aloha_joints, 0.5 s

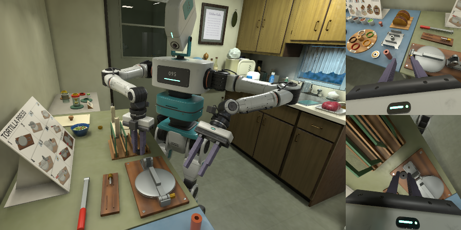R joints 88 3 -92 75 -92 88 -116, 472 41 934, 0 0 -100, -13 99 0, 26. L joints 93 84 -103 126 -126 45 46, 515 328 993, 70 -14 -70, -19 -98 1, 50. Torso joints 393. Base. Camera 1016 520 1398, -80 -47 -37, -52 85 5
[1.630, 1.473, -1.792, 2.198, -2.196, 0.788, 0.795, 0.39, 1.531, 0.053, -1.598, 1.304, -1.597, 1.531, -2.016, 0.21, 0.393, 0.000, 0.000, 0.000]

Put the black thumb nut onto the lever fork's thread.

[1.630, 1.473, -1.792, 2.198, -2.196, 0.788, 0.795, 0.39, 1.531, 0.018, -1.607, 1.342, -1.598, 1.528, -2.609, 0.13, 0.393, 0.000, 0.000, 0.000]
